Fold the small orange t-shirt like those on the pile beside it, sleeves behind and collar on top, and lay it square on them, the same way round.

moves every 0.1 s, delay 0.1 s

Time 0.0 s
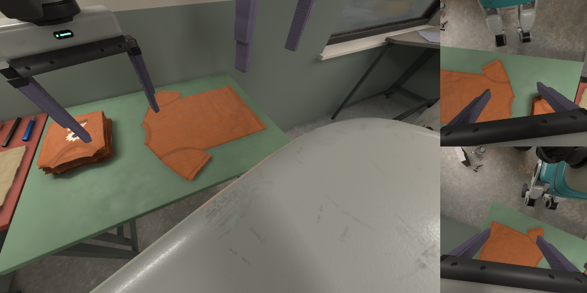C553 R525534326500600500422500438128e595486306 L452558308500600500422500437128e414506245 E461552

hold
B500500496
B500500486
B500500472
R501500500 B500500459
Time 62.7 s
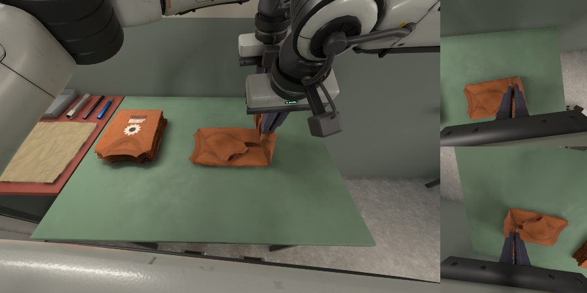C553 R533573318509593536400509500005e601507280 L533573349509599512600491500006e464510300 E505552

R504500499 L505500499
R503500499500501500500 L504500499500501500500
R502500499 L503500499
R501500499500501500500 L502500500
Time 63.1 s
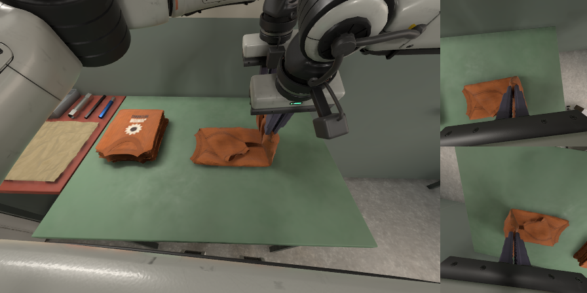C553 R535573318509593536400509501005e603508280 L535573348509599512600491498006e466510299 E505552

hold
hold
hold
R492499501500500499500 L492499500
R483498501 L483498500500500499500
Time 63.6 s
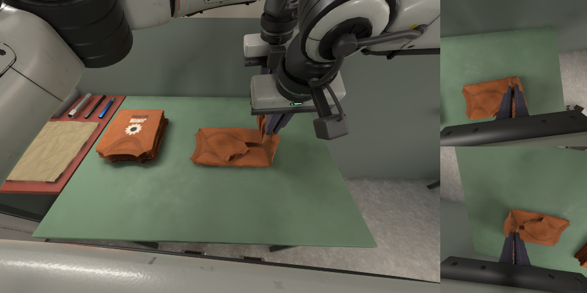C553 R535573317509593536400509502005e603507280 L536573348509599512600491498006e467510299 E505552

R478498501500500498500 L477498501500500498500
R476500500 L476500501500500498500
R474502500500500499500 L474502501500500498500
R472503501500499498500 L471503501499500498500
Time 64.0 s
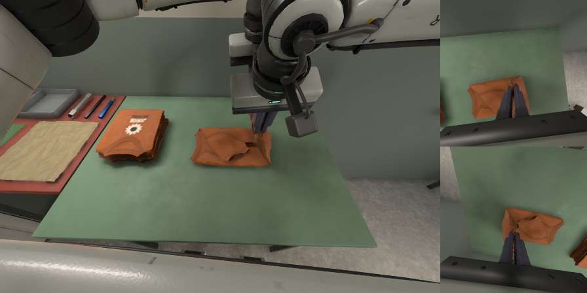C553 R526572318511593536401511502005e593506284 L527572348512599512599489498006e455508301 E505552

R470505501500499498500 L470505501499500498500
R469507500500500498500 L469507500500500498500
R469510500500500498500 L469510500500500498500
R469512500500500498500 L469512500500500498500
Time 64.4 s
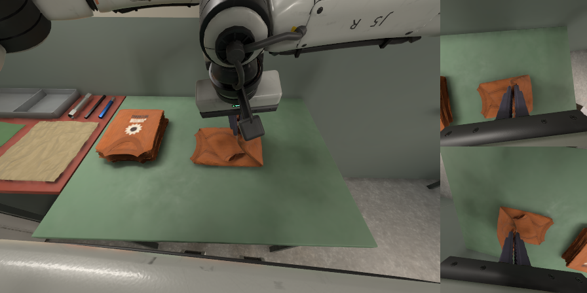C553 R513574318514592536401515502005e578505289 L514575349515598512599485498006e439508302 E505552

R471514501500500498500 L470515501500500498500
R473516501500500498500 L472517501499500498500
R475519501500500498500 L476519500499500497500
R478521500500499498500 L478520500
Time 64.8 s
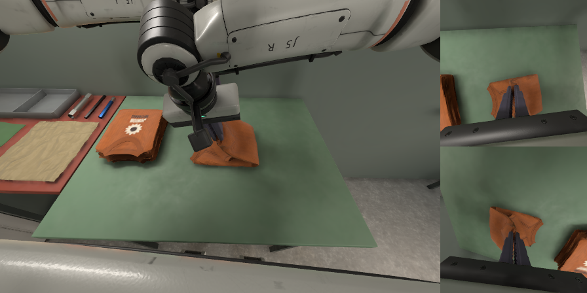C553 R500581318518592535402519502005e562508292 L500581349518598512598482498006e424511301 E505552

R482521500500499498500 L481521500500500498500
R485521500501500498500 L485521500500500498500
R488521500501500498500 L488521500500500498500
R491520500 L491520501500500498500
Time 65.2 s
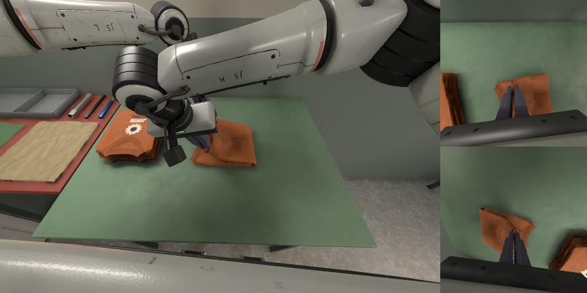C553 R492590318522591536403522502005e551513293 L492590349522597512598478498006e415517300 E505552

R493519500500500499500 L494519501500500498500e493507499
R496518500500500498500 L496518500
R498516500 L498516500500500499500
R499513500 L499513500500500498500
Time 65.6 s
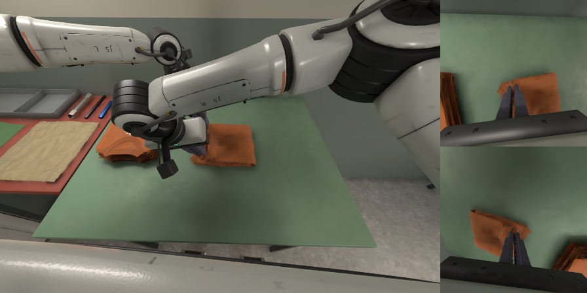C553 R488599318524590536403525502005e545518293 L489599349525596512597475498006e411520300 E505552

R499507500500500500500 L499507500
hold
hold
hold
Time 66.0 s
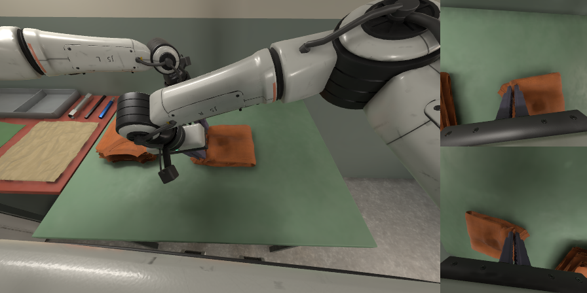C553 R488603318525590536403526502005e543520293 L488603349526596512596474498006e410523299 E505552

hold
R501502500 L501502500
R502504500500500500513 L502504500500500500511
R502504500 L502504500
R501502500500500500523 L502502501500500501521
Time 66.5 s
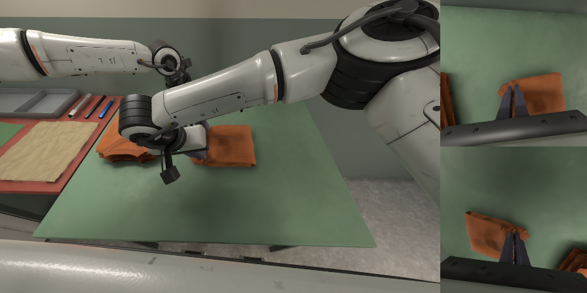C553 R488604318524590536403525502005e544521294 L489604349526596512596474498006e410523300 E505552

R500501500500500501500 L499501501500500502500
R498501500500500504500 L497500500500499504500
R495500500500500506500 L495500500500499505500
R492500500500500506500 L493500500500500506500
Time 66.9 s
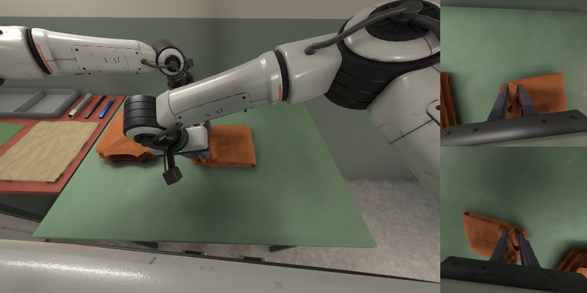C553 R488604318521591536402522502028e545521294 L488604349522597512598478499027e412522300 E505552

R490500500500500506500 L490500500500500507500
R488500500500500507500 L488500501500500507500
R487500500500500508500 L487500500500500508500
R487499500500500509500 L487499500500500509500
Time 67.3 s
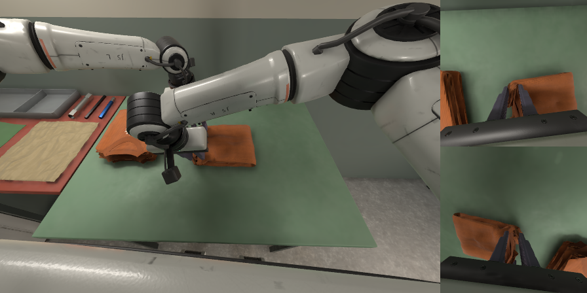C553 R483604318512593536401512502028e548521295 L484604349512599512599488499027e415520301 E505552

R488497501500500508500 L488497500500500508500
R489495501500500507504 L489495500500500507504
R490490500 L490490500
R493484500500500501512 L493484500500500501512
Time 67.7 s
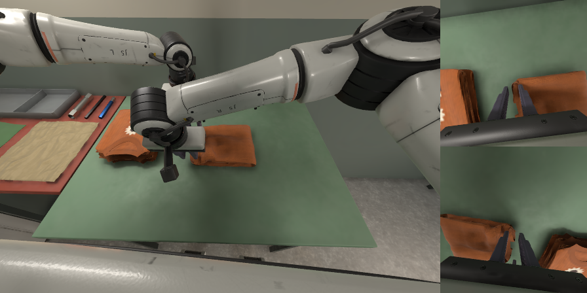C553 R478602319501593536400500502028e550522295 L479602349501599512600500499027e417518301 E505552

R495477500 L495477500
R498474500 L497474500500500500508
R504481500 L498481500
R510490500 L499490500
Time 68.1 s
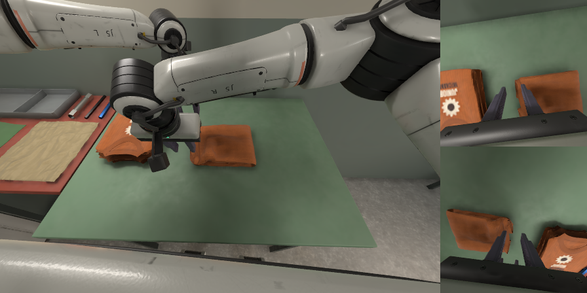C553 R476592319501593536400500502040e550518294 L477593349501599512600500499041e415514299 E505552

R514494500 L498494500
R516493500500500500503 L498493500
R518492500 L498492500
R519492499500500500504 L498492501500500500503
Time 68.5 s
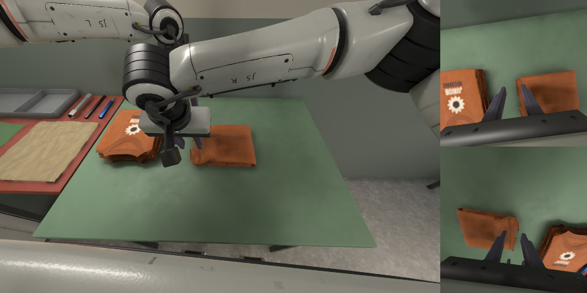C553 R483589319501593536400500502040e556515294 L476589349501599512600500499041e414512299 E505552

R520491499 L498492501
R522491500500501500500 L497491500500500500504
R524491500499506501500 L497490499
R524491499497512502500e520493496 L497491500
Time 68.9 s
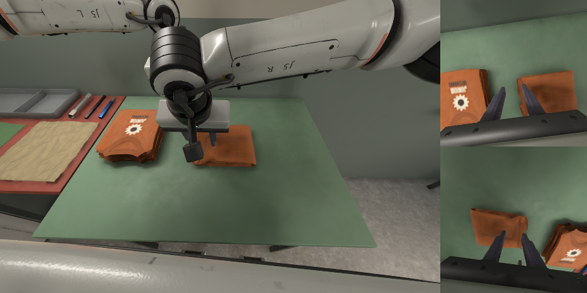C553 R492585318501593536400499503044e565513294 L475585349501599512600500499045e414511298 E505552

R525491498497515503500e520493495 L497491500e500493497
R526491499497517504504e522495495 L497491500
R527491499497518504500 L497491499501500501500
R526492499497518504500 L496493497501500501503
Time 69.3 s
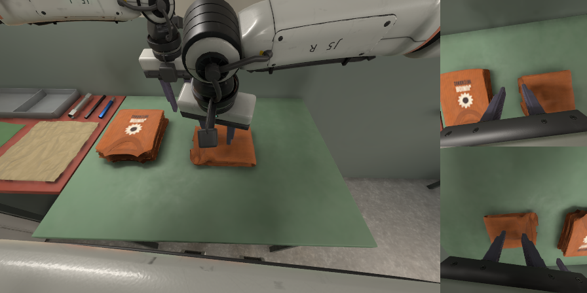C553 R504581318503595531404494527044e575510292 L473581349501599512600500499045e413508296 E505552

R525494500497517504500 L497494496501500500500
R526495501496517503500 L497494495501500499504
R525496503496517503500 L497496493501500500500
R524498504497518504503 L497498492502500500505
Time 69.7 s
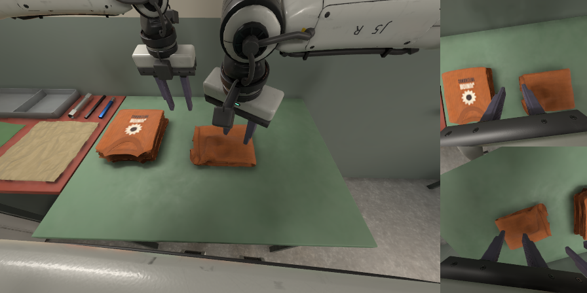C553 R515578318505597525415491552048e585510289 L472578347501599514600500499049e411507294 E505552

R523500505497518504500 L497499492
R522500505497517504500 L497500491501500500500
R520500505497517504500 L497500491502500500500
R518501505497517504500 L497500491
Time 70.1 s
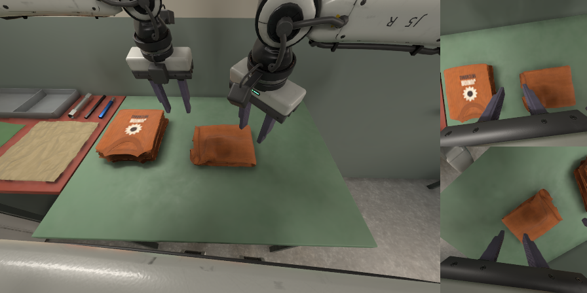C553 R525578320505598520433488573051e593511286 L470578343501599517600500499050e407506292 E505552

R516501505497517503500 L497500491501500500500
R514500506497518503503 L497500492501500500504
R511500505497518504500 L497500493501500500500
R507500504497517504504 L498500493501500500500
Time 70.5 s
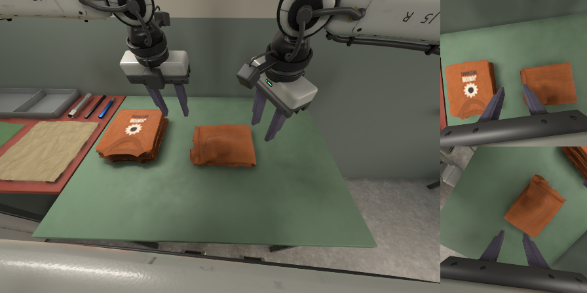C553 R532578322503599514456489589051e599513284 L469578340501598519600500498050e404505290 E505552

R503500504497517504500e502498498 L499500494
R500500503497516504500 L498500496501500500500
R500500502499510502500 L499500497
hold
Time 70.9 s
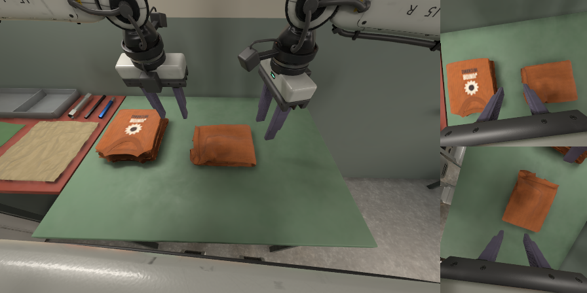C553 R533578324500600509480491598055e600513284 L468578337501598521600500498054e402505289 E505552

R500500500500500500500 L500500500
hold
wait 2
B500500504
B500500515
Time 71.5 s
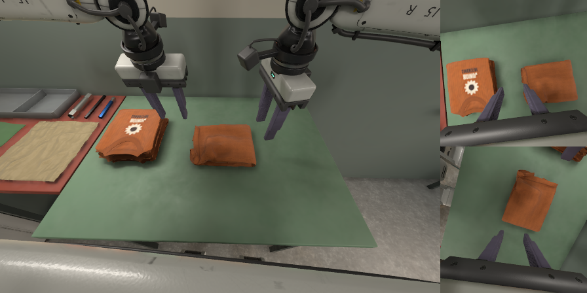C553 R533578324500600509481492598055e600513284 L468578337501598521600500498054e402505289 E505552

B500500531
R499500500 L499500500 B500500546
R498500501 L498500500 B500500557
B500500564
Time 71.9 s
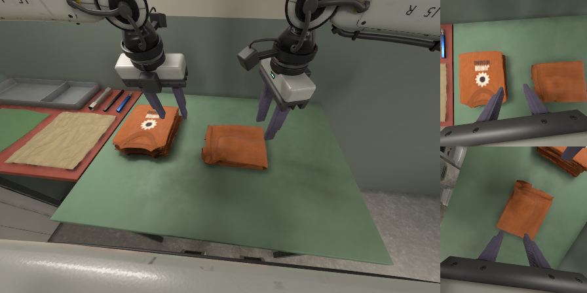C553 R533578324500600509481492598055e601513281 L468578337501598521600500499054e403505291 E505552

B500500567
B500500565
B500500558
B500500547
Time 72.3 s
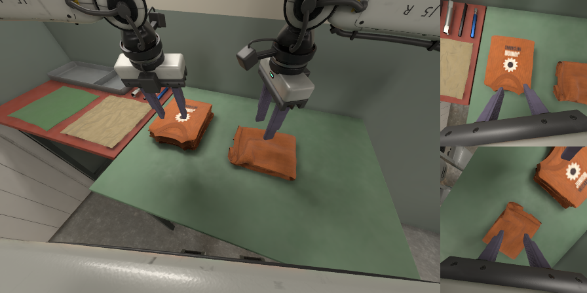C553 R533578324500600509481492598055e601513282 L468578337501598521600499498054e403505290 E505552

B500500534
R501500499 L501500500 B500500518
hold
R502500500 L502500500
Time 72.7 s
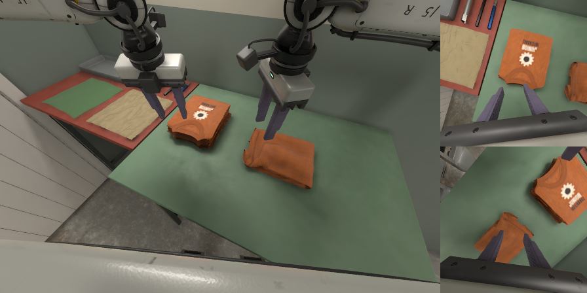C553 R533578324501600509481492598055e600513284 L468578337501598521600499498054e402505288 E505552

hold
hold
hold
R501500503499497500500 L502500500500501500500
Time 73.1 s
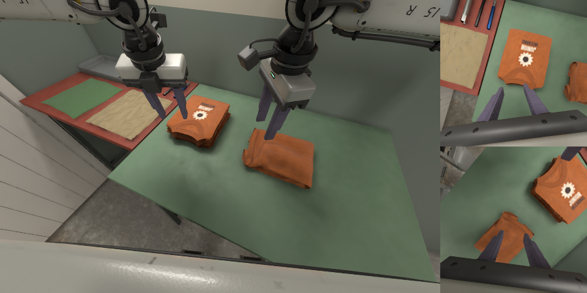C553 R533578324500600509481491598055e600513284 L469578337501598521600500498054e402505288 E505552

R503500505498494500500 L506500499501503499500
R503500507497493501500 L510500497501503498500
R503500508497492501500 L513500495501503498500
R504502509497490500500 L517501494502504499500
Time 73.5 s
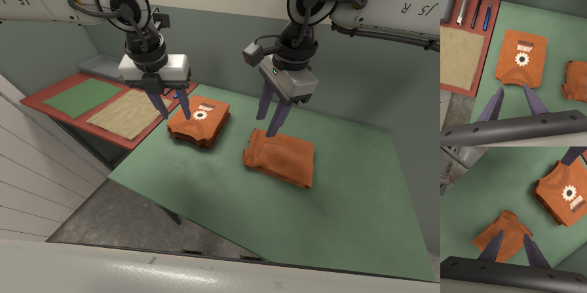C553 R534578326499600505472495596055e600514284 L472578336503598522600498495054e402505289 E505552

R504503510497489500500 L520503493502505498500
R503504511496489501500 L522505492501505498500
R503506511496488501500 L523506492501505498500
R503508512496487501500 L525507492502506498500
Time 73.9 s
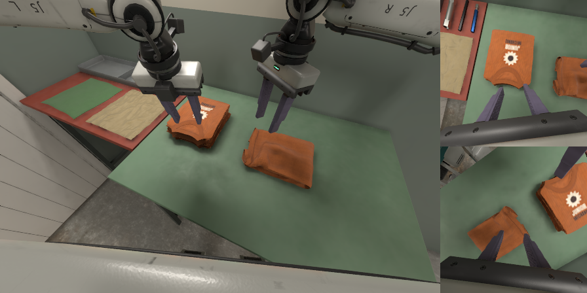C553 R536579331497600499456500590055e598517286 L481579333507597524599496488054e405505291 E505552

R503508513496487501500 L526508491502506497503
R502509513496487501500 L527509491502506497500
R503510513496487501500 L527510491502506498500e516499507
R503511513496486501500 L528511490502506498500e517499507
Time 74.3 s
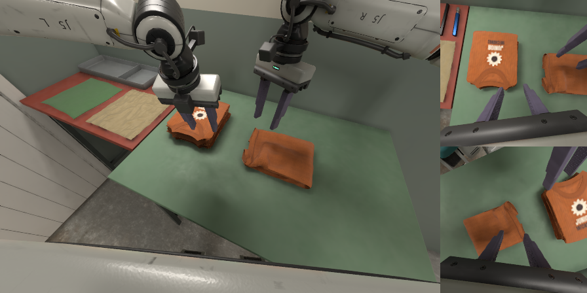C553 R537583337496600491439505579055e594520289 L493583329513596526597493478057e411506294 E505552

R502511512496486500500 L528510490502506497500e517502508
R501511511496487500500 L528510489502506497500e517503508
R501510511496488501503 L528511490502505497500e519503508
R502510510496488501500 L526511491501505498500
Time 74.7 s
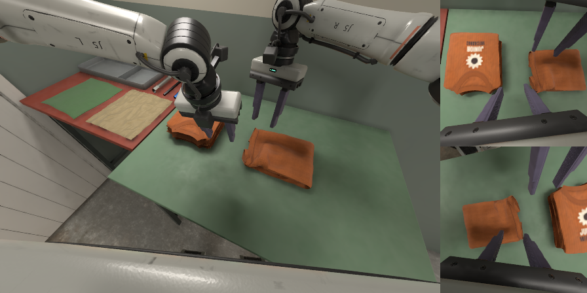C553 R538588342498599484424509564055e586524293 L505588325518594528595490469057e419506298 E505552

R501510508497488500500 L525510491501505498500
R500510506497489500500 L524509491502504498500
R499509505497490501500 L522509492502503498500
R499508503497492501500 L520509493501503498500
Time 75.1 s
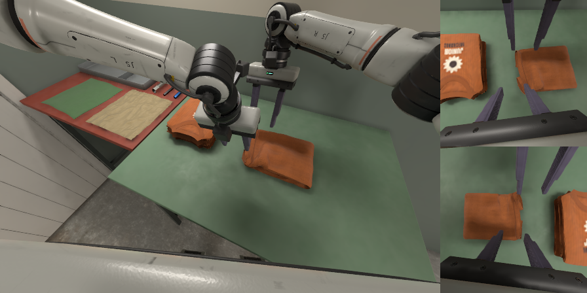C553 R538593345500597478414511549058e578528296 L516593321523593528592489463057e428508301 E505552

R498508501498493500500 L518508494500503499500
R498507500499495500500 L516506494
R498505500499497500500 L512505495
R499503501 L507503497
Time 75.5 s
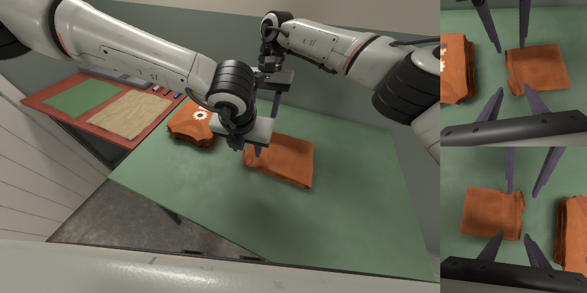C553 R537596346501597475409512541058e573530297 L524596318524593528591488460057e435510303 E505552

hold
hold
hold
R501504500 L500504500
R501508500501500501500 L500508500501500500500
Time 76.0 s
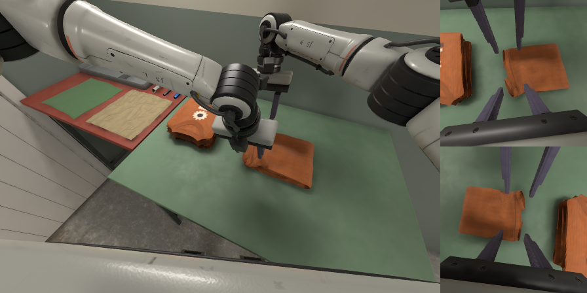C553 R537596346502597474409512540058e571531297 L525596317525593528591488460057e437511303 E505552

R501512500 L500512501501500501500
R500513500501500501500 L501513500
R500515500 L501514500501500501500e508503501
R501516501500500502500 L500515500501500502500
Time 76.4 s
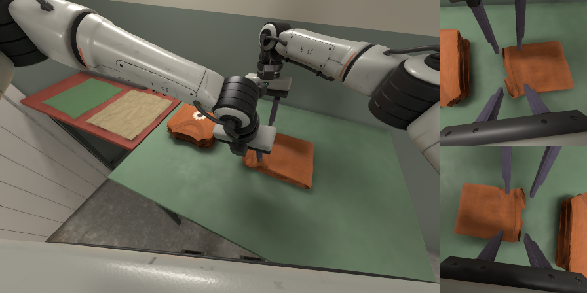C553 R537601346501597475409511540058e573533297 L525601318524593529591489460057e439513304 E505552

R501515500500500502500 L501515501
R501514500501500501500 L501515500500500501500
R500512500501500501500 L500512500500500501500
R500510500 L500509500
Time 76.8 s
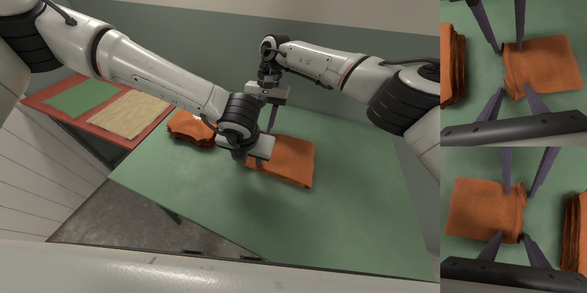C553 R538608346499597476409509540058e575537296 L525608318522593530591491460057e442515305 E505552

R500506501 L500507500500500501500
hold
R500506500500500501494 L499506500500500501495
hold
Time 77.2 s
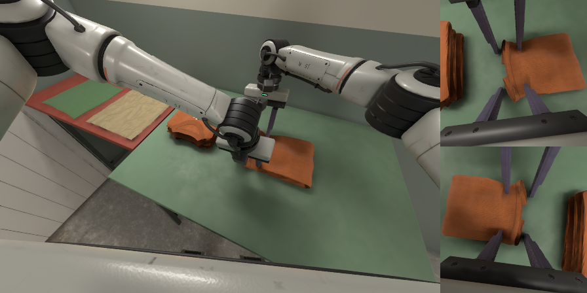C553 R538609346499597476409509540058e575538297 L526609318522593530591491460057e443516305 E505552

hold
hold
hold
hold
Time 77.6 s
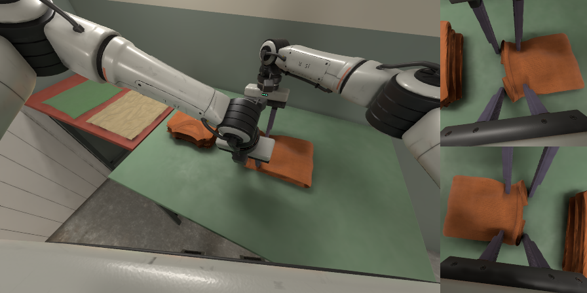C553 R538609346499597476409509540053e575537297 L526609318523593530591491460052e442516306 E505552

R500505501500500501494 L498505500500500502492
R501505500 L500505500
R501505499500500501492 L500506500499500502495
R502505499 L501506499499500501500
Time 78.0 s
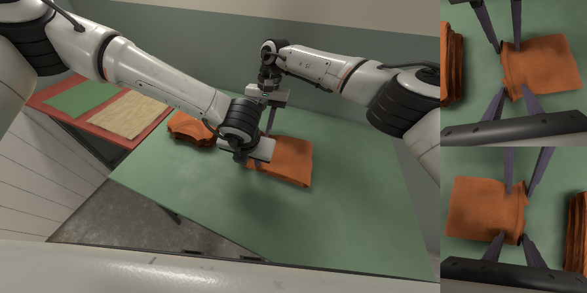C553 R539609346499597476409509540040e575537297 L527609318523593530591491460040e443516305 E505552

R502506500499499500494 L501506499499500500493
R503506499 L501505499
R503506499500500500494 L501506499499500501494
R504505499499500499500 L502506499499500500500
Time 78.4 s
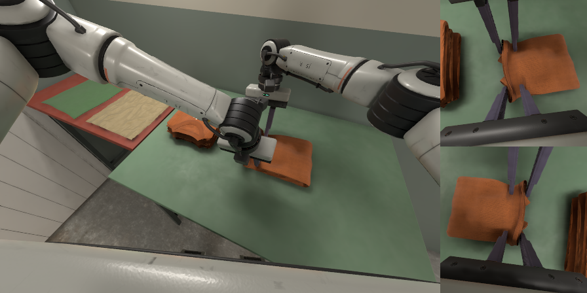C553 R540609345500597476409511540029e576537297 L528609317524593529591489460028e443517306 E505552

R503506499499500499494 L502506499499500500494
R503506498499500498500 L503506498499500499500
R504505498499500498493 L502506498499500499494
R504505499498500498500 L502506498499500499500
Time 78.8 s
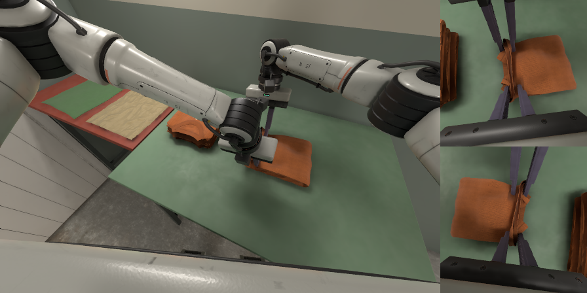C553 R541609345503597475409513540017e576537297 L529608317527592528591486460017e443517306 E505552

R504506499498500498493 L502506499498500499493
R505505498499500498500 L503506498498500498500
R505505498499500498494 L502506498498500499495
R505506499 L503506498499500500500
